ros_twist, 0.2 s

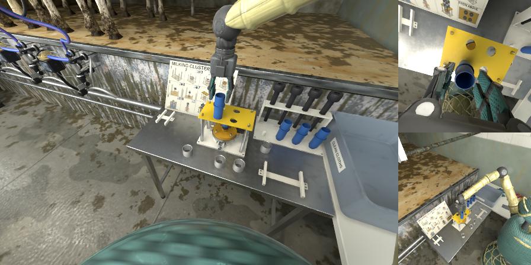R 666 -24 297, 0 -1 -100, -26 -97 1, 52. Camera 131 8 623, 70 7 -71, 10 -100 0

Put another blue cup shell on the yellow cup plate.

twist: {linear: {x: 0.012, y: -0.074, z: 0.140}, angular: {x: 0.00, y: 0.00, z: 0.00}}
gripper: {position: 0.052}
